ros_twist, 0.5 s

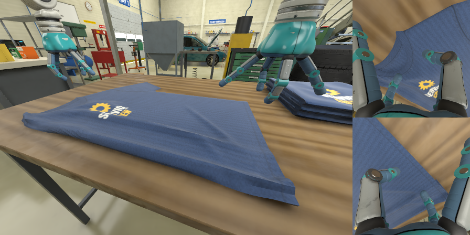R 486 -30 103, 3 1 -100, -99 -14 -3, 56, tips 0 -35 123, 96 0 108, 0 35 123, -96 0 109. L 402 581 102, 3 -1 -100, 99 14 3, 57, tips 0 35 123, 94 0 111, 0 -35 123, -95 0 110. Base. Head 26 32. Camera 158 39 196, 77 37 -52, 44 -90 0

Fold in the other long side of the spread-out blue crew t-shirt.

right_twist: {linear: {x: 0.075, y: 0.009, z: -0.012}, angular: {x: -0.01, y: 0.05, z: 0.00}}
right_gripper: {position: 0.056}
right_thumb: {thumb_x: 0.000, thumb_y: 0.000, thumb_z: 0.000}
right_index: {index_x: 0.000, index_y: 0.000, index_z: 0.000}
right_middle: {middle_x: 0.000, middle_y: 0.000, middle_z: 0.000}
right_ring: {ring_x: 0.000, ring_y: 0.000, ring_z: 0.000}
left_twist: {linear: {x: 0.077, y: 0.010, z: -0.012}, angular: {x: -0.01, y: 0.06, z: 0.00}}
left_gripper: {position: 0.057}
left_thumb: {thumb_x: 0.000, thumb_y: 0.000, thumb_z: 0.000}
left_index: {index_x: 0.000, index_y: 0.000, index_z: 0.000}
left_middle: {middle_x: 0.000, middle_y: 0.000, middle_z: 0.000}
left_ring: {ring_x: 0.000, ring_y: 0.000, ring_z: 0.000}
cmd_vel: {linear: {x: 0.000, y: 0.000}, angular: {z: 0.000}}
head: {pan: 0.00, tilt: 0.00}
